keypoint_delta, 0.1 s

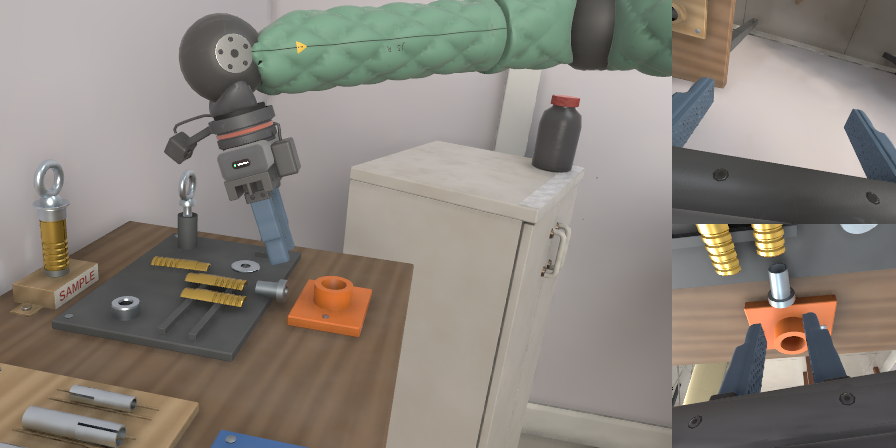R -42 239 592, 34 94 -7, 6 5 100, 32. L -332 65 -19, 0 100 0, -16 0 -99, 110. Base. Camera 302, 3 33 94, 100 -9 0

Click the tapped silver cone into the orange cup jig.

R482513503508497497520493496 L501499499499501501499500501 B500500500
